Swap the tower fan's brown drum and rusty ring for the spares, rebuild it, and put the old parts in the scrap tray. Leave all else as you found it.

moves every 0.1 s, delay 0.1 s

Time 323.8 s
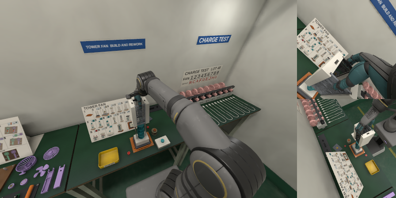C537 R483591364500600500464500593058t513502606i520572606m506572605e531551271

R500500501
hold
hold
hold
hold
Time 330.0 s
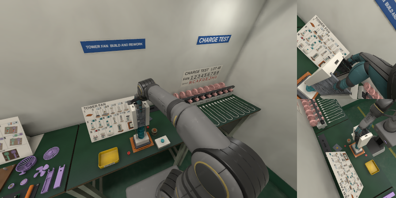C537 R484598365500600503463498593058t513502606i520572606m506572606e532551271

R500502501
hold
hold
hold
hold
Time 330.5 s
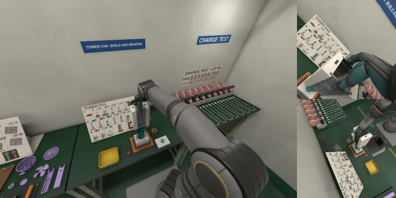C537 R483599365500600503464497593058t513501606i520572606m505572606e532551271

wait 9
Rm499479495
hold
hold
hold
hold
Rt500538495
hold
hold
hold
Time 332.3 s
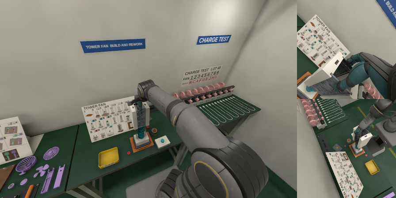C537 R483599365500600503464497593058t512501606i520572606m505572606e532551271

hold
hold
Rt502539495
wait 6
Rt502538495
hold
hold
hold
Rt503538495
hold
hold
hold
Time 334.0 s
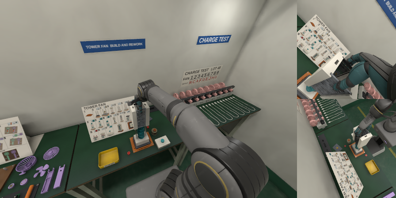C537 R483599365500600503464497593058t513501606i520572606m505572606e532551271

hold
hold
hold
Rm500479495
hold
hold
Ri498479497
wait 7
R500502500
R500504500
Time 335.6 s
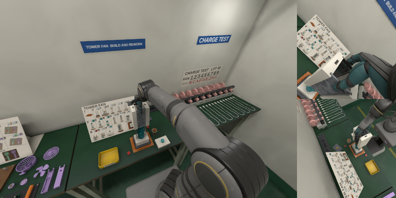C537 R483599365500600503464497593058t513501606i519572606m506571606e532551271

R500506500
R501507501
R501509501t501538495
R501509501
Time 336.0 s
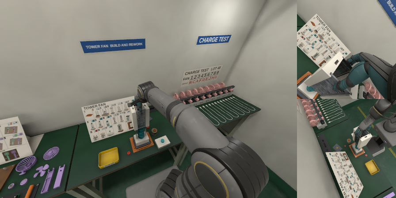C537 R483601365500600503464497593058t513501606i519571606m506571606e532551271

R500509501
R500508501
hold
hold
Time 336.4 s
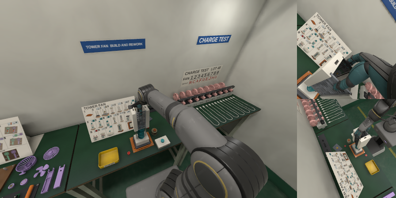C537 R483605365500600503464497593058t513501606i519571606m506571606e531551271

R500500500
hold
hold
Ri499479497
R501499501
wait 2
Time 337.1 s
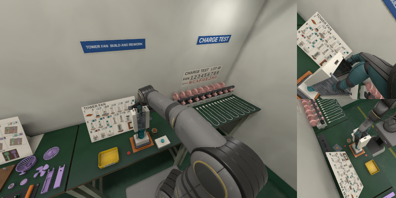C537 R483605365500600503464497593058t513501606i520571606m506571606e531551271

R500511500
R500523500
R500533500
R501537501
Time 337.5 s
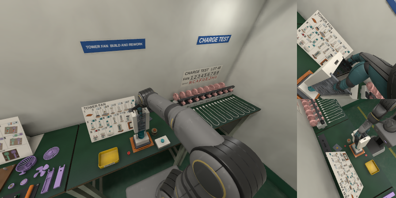C537 R483612365500600503463497593058t513501606i520571606m506571606e531551271

R501539501
R501539501
R501539500
R501539500
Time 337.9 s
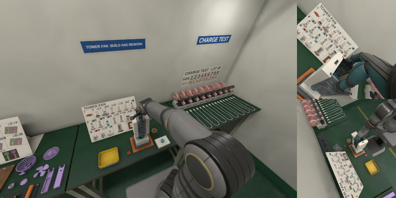C537 R483625365500600503464497593058t513501606i520571606m506571606e528551274

R501535500t502539495
R501530501
R501523501
R501517501
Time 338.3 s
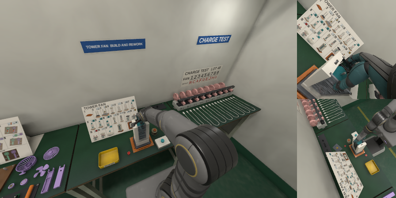C537 R483637365500600503464497593058t514501606i520571606m506571606e524551278

R501510500
hold
hold
hold
hold
